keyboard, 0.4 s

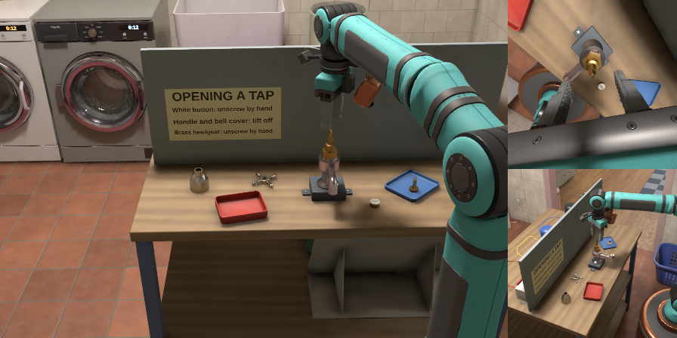R 173 587 1191, 0 100 0, 48 0 88, 58. Camera 1646, -1 52 86, 100 2 0

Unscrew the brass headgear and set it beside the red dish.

> f36 e1
